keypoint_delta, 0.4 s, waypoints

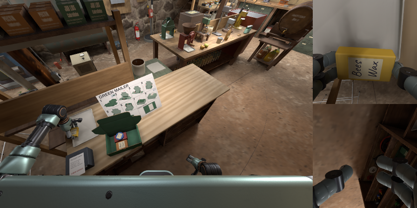R 248 804 110, -3 96 29, -77 -21 60, 30, tips 0 -24 146, 12 23 147, -12 23 147. L -556 674 270, -19 98 -7, 36 0 -93, 65, tips 0 41 145, 12 -40 146, -12 -41 146. Base. Head 0 53. Camera 1619, 0 80 60, 100 0 0

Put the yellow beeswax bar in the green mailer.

R500500500500500500500500500t500500500i500499500m500499500 L571465435444489513516501493t500484497i500513498m500513498 B500500500
